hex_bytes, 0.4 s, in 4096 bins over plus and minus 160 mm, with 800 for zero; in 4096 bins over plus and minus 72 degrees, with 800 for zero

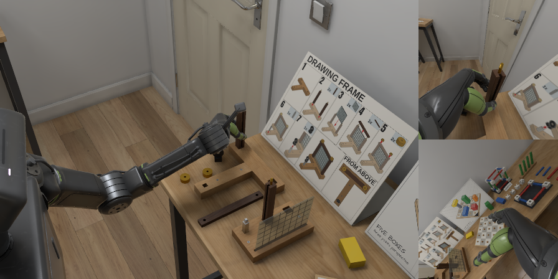R 167 759 341, 17 37 91, 92 27 -28, 96, tips 15 -12 123, 21 106 124, 4 106 125, -13 107 122, -28 104 102. L 79 965 1086, 60 71 37, 50 2 -86, 29, tips 15 -25 125, 24 -68 125, 7 -69 125, -10 -41 60, -22 -40 55. Base. Camera 1052, -1 68 74, 100 1 0

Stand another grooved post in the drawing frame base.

8017FA7FE80080080000080080080080080080080080080080080080080080080085C8005C68008008008B880684D8008007B28007FC7A780080180982880480A826800800800
